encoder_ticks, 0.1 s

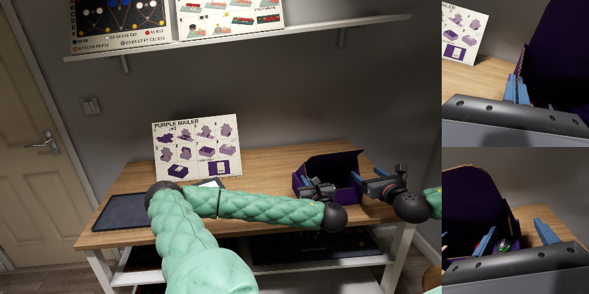R joints 90 52 -116 130 -20 -71 107, 753 -157 135, 98 17 -8, 17 -98 4, 76. L joints 76 33 -102 122 -19 -101 102, 760 52 116, 99 16 -1, 16 -99 2, 2. Torso joints 639. Base. Camera -25 245 675, 88 12 -45, 8 -99 -11
3075,2638,728,3526,1824,1242,3266,76,2912,2428,885,3436,1836,904,3209,2,639,0,0,2048

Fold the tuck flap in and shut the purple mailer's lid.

3164,2693,717,3552,1978,1404,3109,76,2912,2429,887,3436,1839,905,3210,1,638,0,0,2048
